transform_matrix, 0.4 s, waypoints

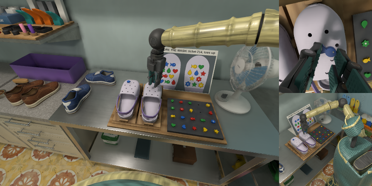R 677 172 192, -1 -1 -100, -25 -97 1, 24. Base. Camera 127 32 614, 68 29 -67, 39 -92 0
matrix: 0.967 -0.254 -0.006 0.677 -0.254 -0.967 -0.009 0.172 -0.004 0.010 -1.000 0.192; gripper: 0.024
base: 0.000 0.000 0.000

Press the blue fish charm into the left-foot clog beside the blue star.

matrix: 0.994 0.113 0.005 0.665 0.113 -0.994 -0.002 0.273 0.004 0.003 -1.000 0.192; gripper: 0.018
